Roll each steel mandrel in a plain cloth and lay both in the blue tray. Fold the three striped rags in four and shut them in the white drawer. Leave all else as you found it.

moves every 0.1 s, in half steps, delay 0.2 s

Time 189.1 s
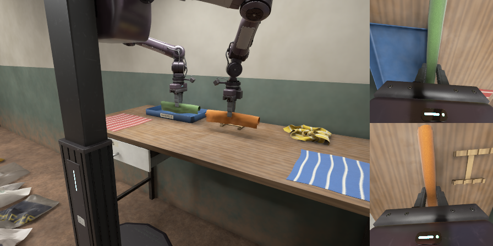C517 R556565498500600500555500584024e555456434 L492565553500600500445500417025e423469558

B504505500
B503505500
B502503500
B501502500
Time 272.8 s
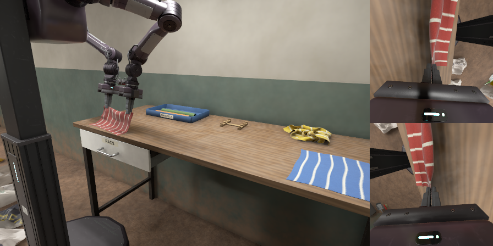C517 R432568510485598484566522572002e486460477 L393567546485598484434478428002e347460581

R519516516500506500500 L527514525500506500500
R519514518498506499500 L527514525497506501500
R521514519497504501500 L527516525497506501500
R521516519499504502500 L525516523500504500500
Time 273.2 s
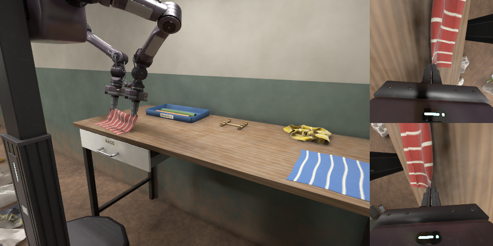C517 R437571515484597483569523569002e485461478 L400571551484597483431476431002e353462579

R519518516500504500500 L525516523500504500500
R519516516500504500500 L525516523499504502500
R519516516499504502500 L524518520
R519518516499504502500 L522518520500504500500
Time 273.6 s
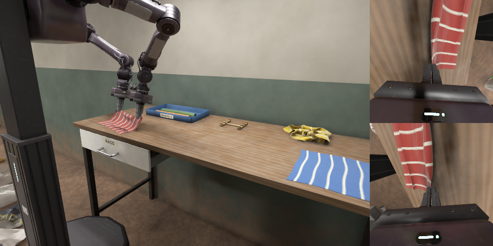C517 R442575519483597483570524567002e484463480 L406575557482597483430475434002e359464575

R519518516497504501500 L522518520500504500500
R519518518 L524516522499502502500
R519518518500502500500e487504523 L522516521499502502500
R518516516500502500500 L521516519500504500500
